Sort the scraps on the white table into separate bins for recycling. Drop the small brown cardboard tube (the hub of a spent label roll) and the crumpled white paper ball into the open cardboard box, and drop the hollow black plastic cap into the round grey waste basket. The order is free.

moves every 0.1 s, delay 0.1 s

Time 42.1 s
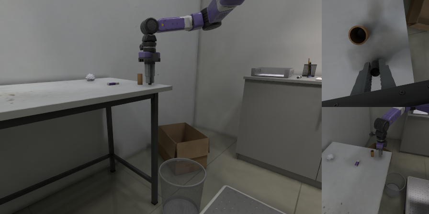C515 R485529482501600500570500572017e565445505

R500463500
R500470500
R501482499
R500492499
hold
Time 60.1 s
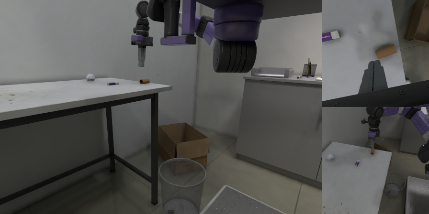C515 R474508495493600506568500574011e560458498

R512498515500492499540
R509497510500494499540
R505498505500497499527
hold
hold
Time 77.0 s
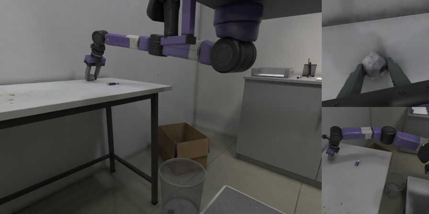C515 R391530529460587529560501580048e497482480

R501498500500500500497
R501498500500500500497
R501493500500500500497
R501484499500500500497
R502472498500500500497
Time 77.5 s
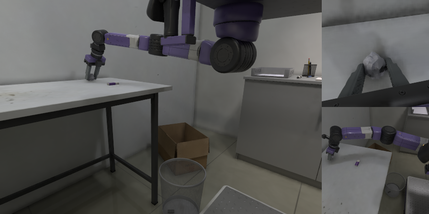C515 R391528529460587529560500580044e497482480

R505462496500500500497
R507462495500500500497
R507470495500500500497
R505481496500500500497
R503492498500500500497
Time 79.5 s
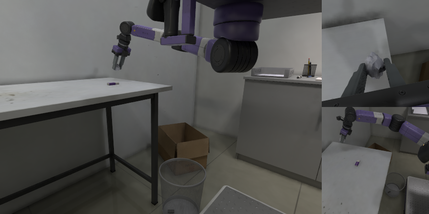C515 R429515553464588532565499576038e528475497

R544514529500502499500
R543518527501503498497
R542523526
R540528524500502499497
R538532521500503499500
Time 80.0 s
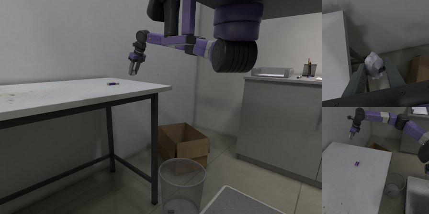C515 R453526569467588534568497573037e546480503

R535535518501503499500
R534538517501503498497
R532540515501502498500
R530542514501502499500
R530543513501503499500
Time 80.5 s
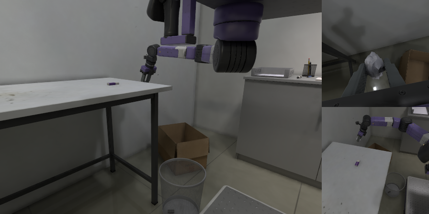C515 R472547578471589537571494570037e560491506

R529543511502503499500e519528499
R529543511502503499500
R528544510501503499500
R528544509501502498500
R529544509502502498500
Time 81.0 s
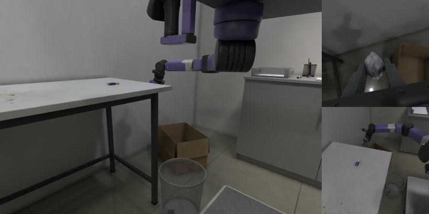C515 R487572585475588540575491566037e570504505

R529544509502503499500
R530544509502503499500
R530544508502503499500
R530543507502503498500
R530543506502503498500e507527492
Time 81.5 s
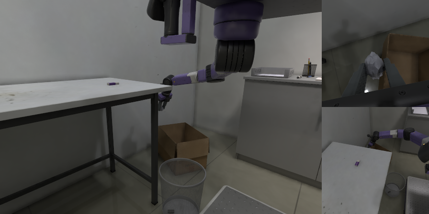C515 R504597589480587544578487561037e577517502

R531543506503503499500e508527491
R532543505503503499500e507524491
R531541504502503498500e504521490
R532542502502503498500
R533542502503503499500
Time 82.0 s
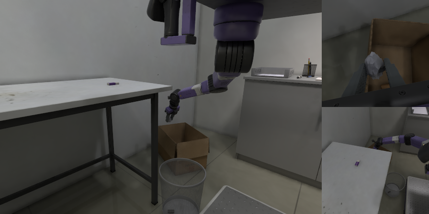C515 R521622592485586548581482556037e580530497

R534542501503503499500
R533541499503503498500
R533540498503503498500
R532538497503503499500e495516492
R528531496502502499500
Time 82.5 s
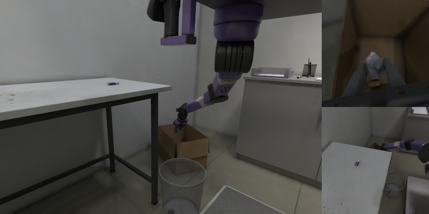C515 R539645592490584553583478551037e579543491

R521522497502501499500
R513513498501501499540
R505504498500501499540
R501499499500501500540
R500498500500500500540
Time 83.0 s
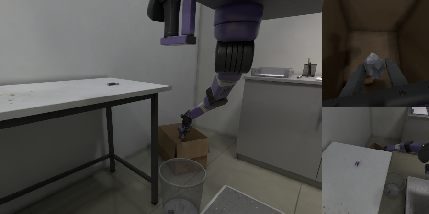C515 R547654591492583555584476549054e577547489

R500498500500500500520
hold
hold
hold
hold
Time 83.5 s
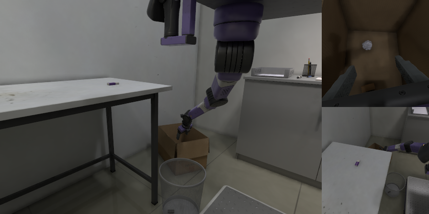C515 R547654591492583555584476549085e577547489

hold
R499499500
hold
hold
hold
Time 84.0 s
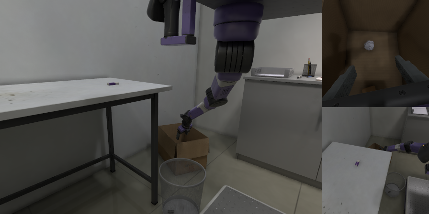C515 R547654591492583555584476549085e577547489

hold
hold
hold
hold
R500490499499500500505
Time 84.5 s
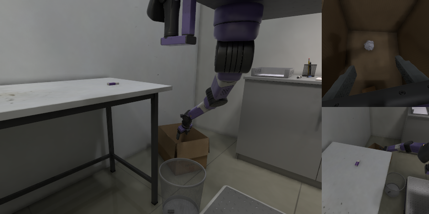C515 R547654591492583555584476549085e577547489

R500480498498500499500
R501468495496500498500
R501461491494500498500
R504455487491500498500
R504454483489501498500e526469505
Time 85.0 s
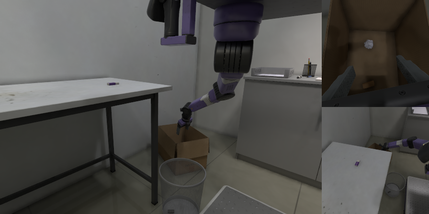C515 R547640588494587549583477550090e587539491

R505455479488501497500
R505457475487500496500
R506459473486500496500
R506464473487501497500
R505473478489501497500
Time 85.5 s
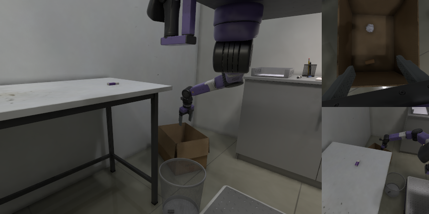C515 R550617576500596529583484554090e599522494

R503482485492500498500
R501490492495500499500
hold
hold
hold
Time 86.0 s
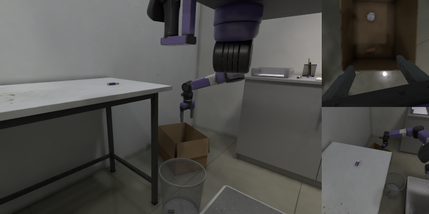C515 R552611570503598519583487555090e600515495

hold
hold
hold
hold
hold
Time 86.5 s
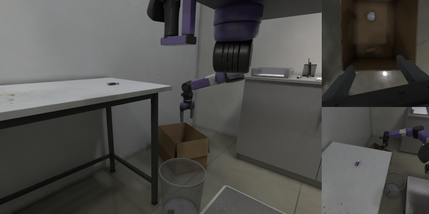C515 R552611570503598519583487555090e600515495

hold
hold
hold
hold
hold
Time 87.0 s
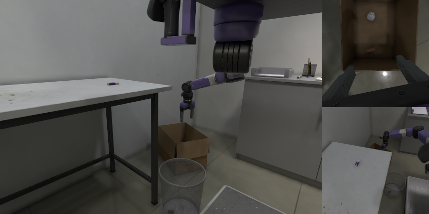C515 R552611570503598519583487555090e600515495

done
